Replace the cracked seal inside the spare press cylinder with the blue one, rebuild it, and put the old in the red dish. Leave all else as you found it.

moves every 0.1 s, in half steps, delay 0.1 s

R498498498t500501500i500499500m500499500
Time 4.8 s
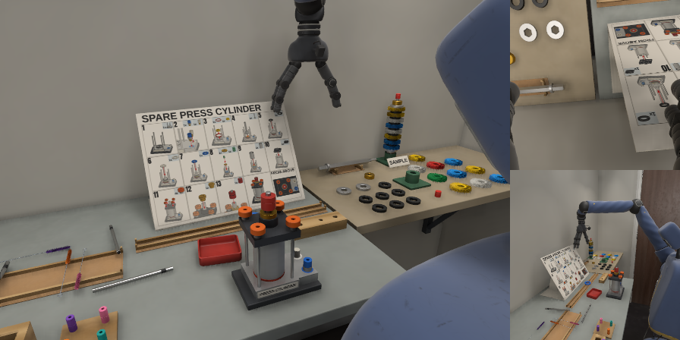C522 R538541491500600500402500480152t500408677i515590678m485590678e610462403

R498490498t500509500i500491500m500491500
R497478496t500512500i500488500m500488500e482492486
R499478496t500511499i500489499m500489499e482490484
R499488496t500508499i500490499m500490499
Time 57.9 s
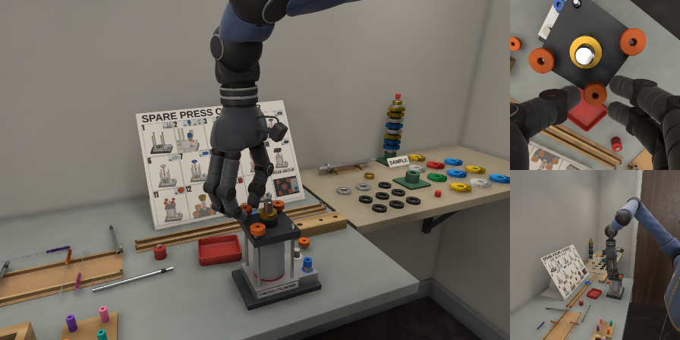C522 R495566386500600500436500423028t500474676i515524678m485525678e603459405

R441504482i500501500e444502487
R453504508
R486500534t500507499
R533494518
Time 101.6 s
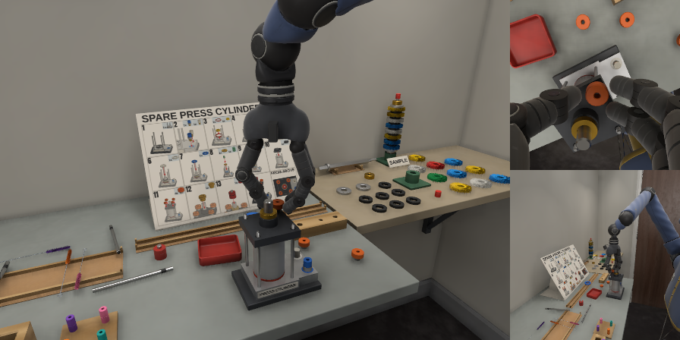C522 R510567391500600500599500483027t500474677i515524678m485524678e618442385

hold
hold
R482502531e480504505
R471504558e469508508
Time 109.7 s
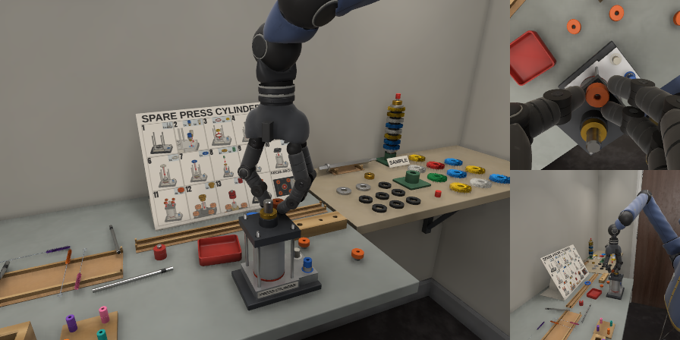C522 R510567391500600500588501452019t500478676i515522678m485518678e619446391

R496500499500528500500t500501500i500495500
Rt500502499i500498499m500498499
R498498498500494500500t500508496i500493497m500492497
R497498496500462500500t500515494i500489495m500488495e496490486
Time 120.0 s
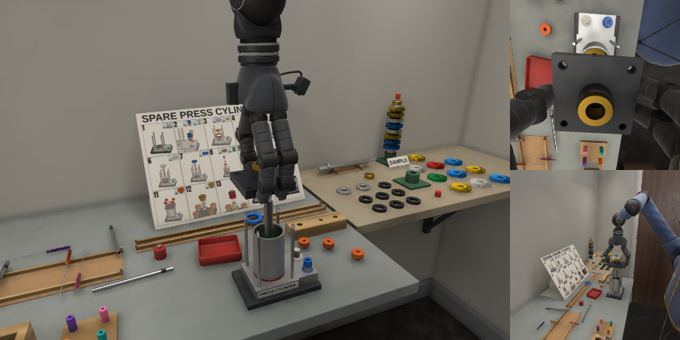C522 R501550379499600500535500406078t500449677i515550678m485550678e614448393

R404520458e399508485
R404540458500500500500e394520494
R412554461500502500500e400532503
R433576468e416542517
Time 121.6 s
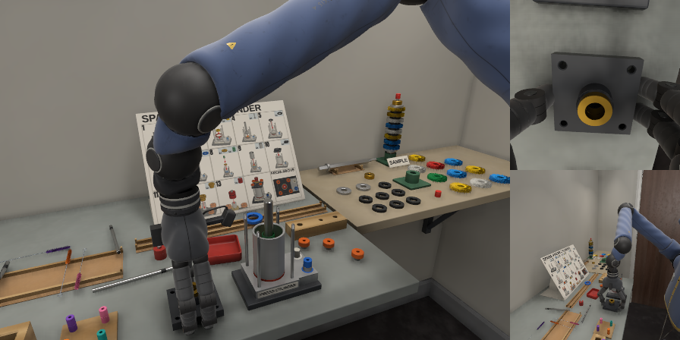C522 R472602367500600499534499406079t500448677i515550678m485550678e568472403

Rt500497500i500503500m500503500
Rt500497500i500504500m500504500
Rt500492500i500509500m500509500
Rt500494500i500510500m500509500
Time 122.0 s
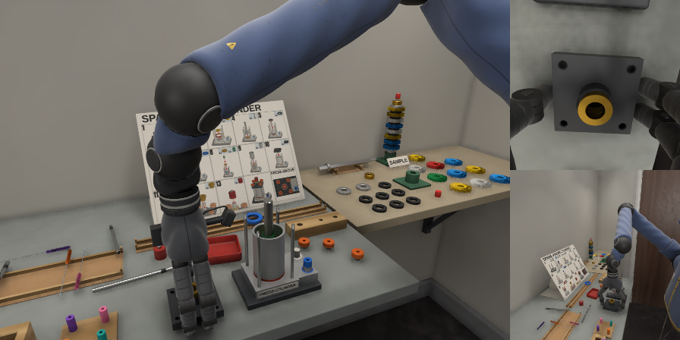C522 R472602367500600499534499406086t500445677i515553678m485553678e568472403

Ri500509500m500508500
Rm500505500
hold
hold
Ri500499500m500499500
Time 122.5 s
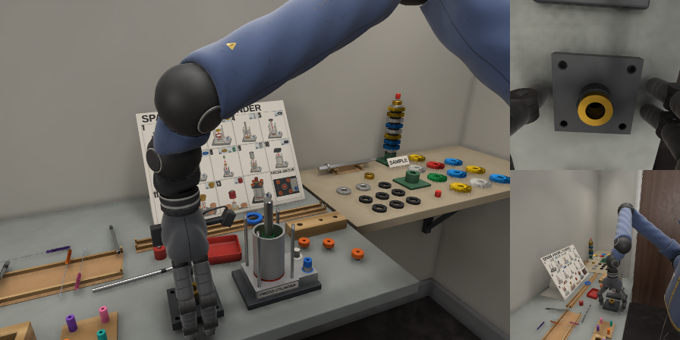C522 R472602367500600499534499406100t500440677i515562678m485562678e568472403

Rt500506500i500496500m500496500
Rt500514499i500490500m500490500
R500498498t500521498i500484500m500484500
R500484498t500517499i500485500m500485500
R500466498t500512499m500488500
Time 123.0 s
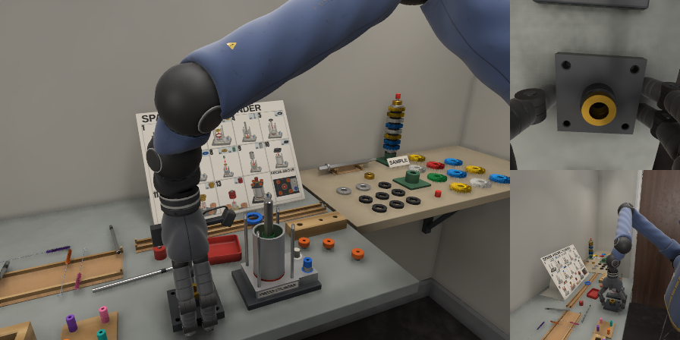C522 R472602367500600500534499406080t500451676i515554678m485553678e568472403

R500438498t500517497i500487499m500486499e520468481
R502412498t500518497i500488499e529456472
R508394503t500526495i500480498m500479498e542448470
R519386508m500478497e555446471
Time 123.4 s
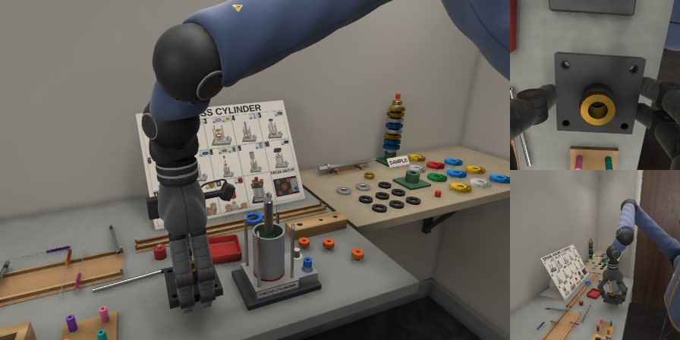C522 R473587367500600500534500406078t500451676i515552678m485552678e572465399

R541388517e572448476
R562400526e587454486
R581420536e598466497
R592440540e603474502
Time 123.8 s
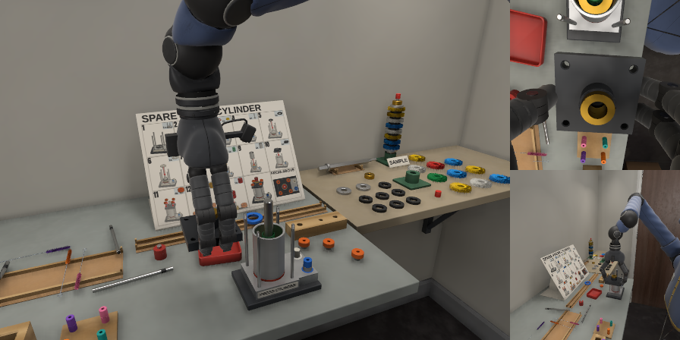C522 R483565371499600500534500406078t500451676i515552678m485552678e588454394

R592456538e598482505
R581466532e583488503
R557476523e559494500
R536484515e536496499
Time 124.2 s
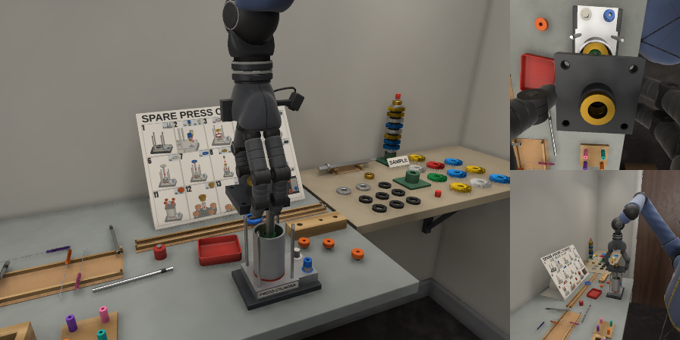C522 R502556380499600500534500406078t500451676i515552678m485552678e610450395

R517490506e514496498
R504496499
hold
hold
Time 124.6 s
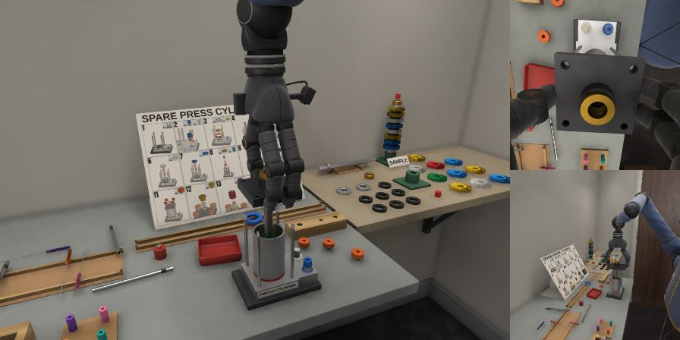C522 R505555381500600500534500406078t500451676i515552678m485552678e616449395

R497482496
R491470495
R470470484
R442478471
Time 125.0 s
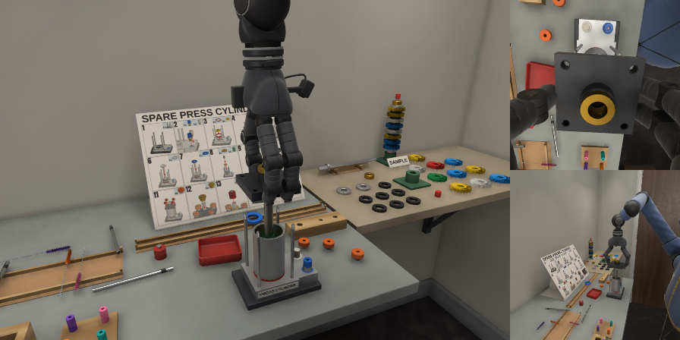C522 R504551381500600500534500406078t500451676i515552678m485552678e615448394

R416500463e417498481
R404520458e401508483
R405540456e398520493
R412556459e402530503
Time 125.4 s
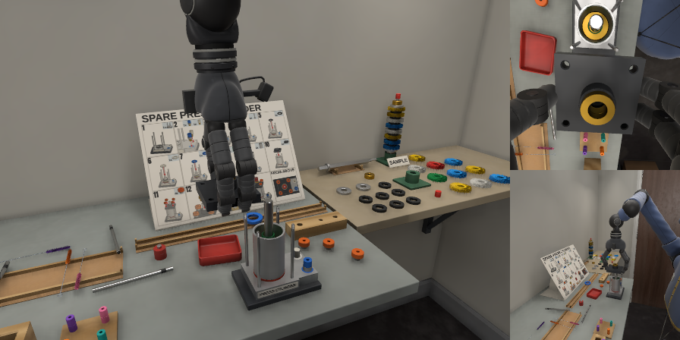C522 R486553373501600500534500406078t500451676i515552678m485552678e598447389

R433578468500498502500e416542517
R455596478e433550531
R478608487500500502500e449556541
R493612493e460558546
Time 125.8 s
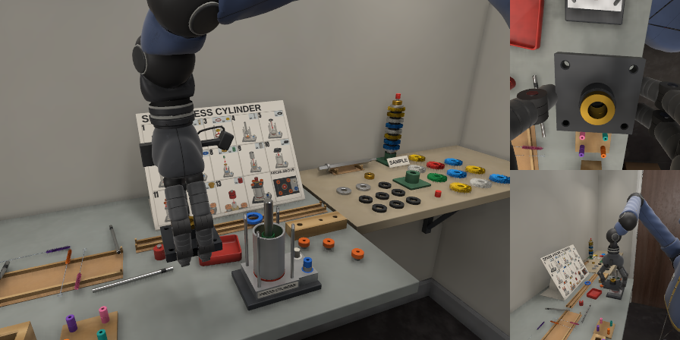C522 R473572367501600500535500406078t500451676i515552678m485552678e579455391

R502606498e468556545
R504594497e471550540
R503574496e478542531
R502552498e485532522
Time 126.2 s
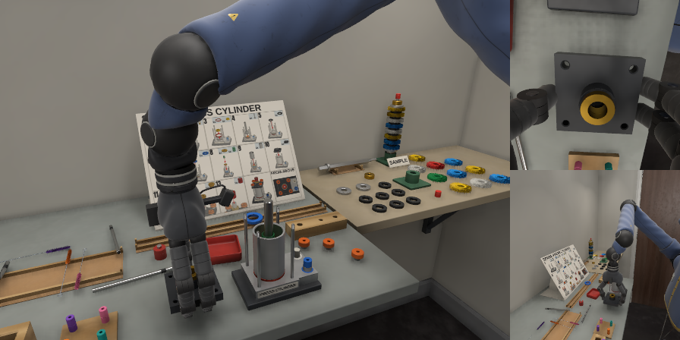C522 R472595367501600500535500406078t500451676i515552678m485552678e570466399

R502532498e490520513
R500520498t500519497i500485499m500484499
R500508498t500507500i500495500m500495500
Rt500499500i500501500m500501500
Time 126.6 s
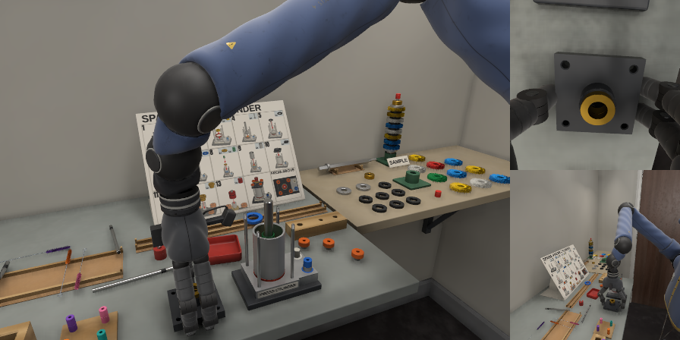C522 R473602367501600500535500406078t500451676i515552678m485552678e567471402

Rt500498500i500502500m500502500
Rt500497500i500503500m500503500
Rt500496500i500504500m500504500
Rt500490500i500508500m500508500
Rt500492500i500509500m500509500
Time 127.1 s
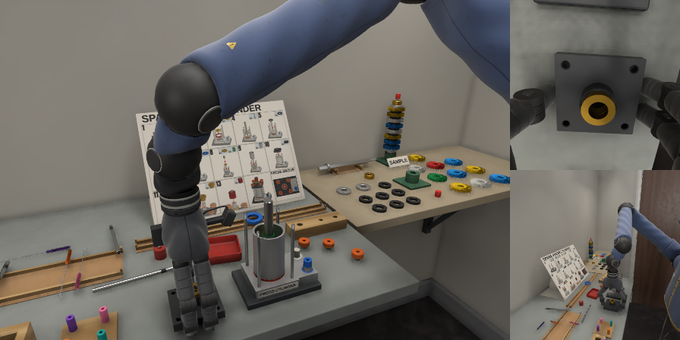C522 R472602367501600500535500406086t500447677i515555678m485555678e567471403

Rt500495500i500508500m500508500
Ri500506500m500505500
Rm500503500
Ri500502500
Ri500500499m500501500
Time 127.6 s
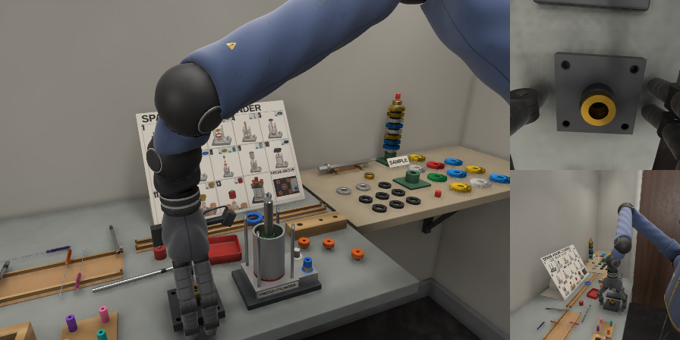C522 R472602367501600500535499406101t500440677i515565678m485564678e567472403

Rm500500501
Ri500496500m500496500
R500498498t500501500m500497500
R500486498t500511500i500489501m500489500
R500468498t500522499i500483500m500483500
R500444498t500524497i500481499m500481499
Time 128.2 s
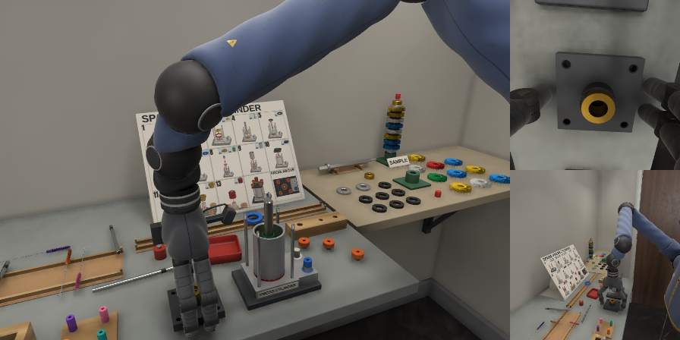C522 R472600367500600500535500406088t500446677i515557678m485557678e568471402

R504422499t500489500i500505500m500505500e532462480
R517404506e549452475
R532396512t500481501i500512500e564448477
R549400522e579452486
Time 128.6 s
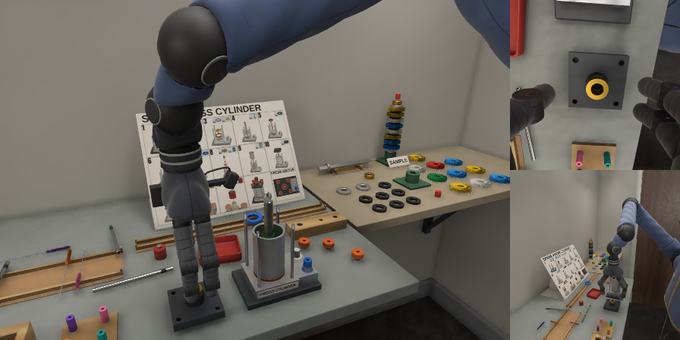C522 R475582368500600500535500406090t500443677i515556678m485556678e575463398

R566410530e590458492
R581424534e598466497
R588436537e603472499
R583448533e593478498
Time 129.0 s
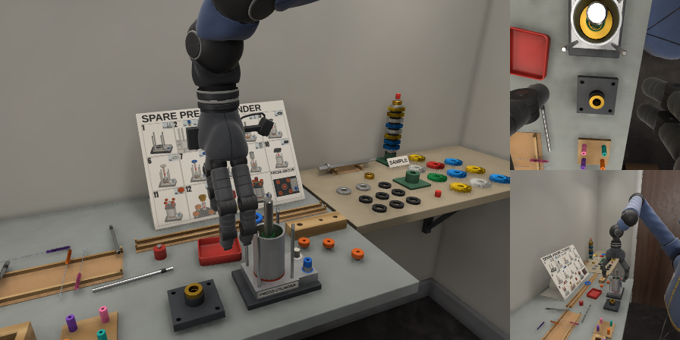C522 R491564375499600500535500406096t500440677i515559678m485558678e596453396

R568456529e578484496
R549470520e554490495
R530480512e532494496
R515490506e514496498
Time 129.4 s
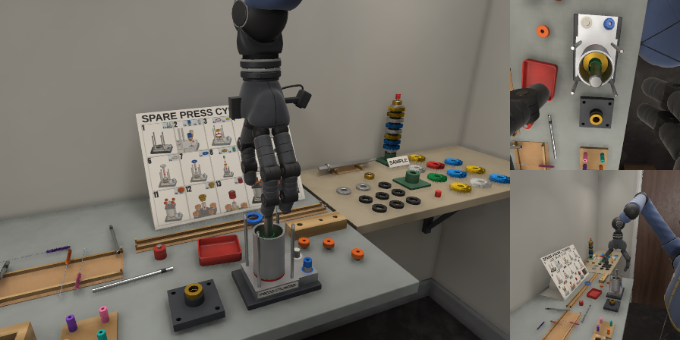C522 R504556381499600500535500406096t500440677i515559678m485558678e614449395

hold
hold
hold
R499510496t500505500i500496500m500496500
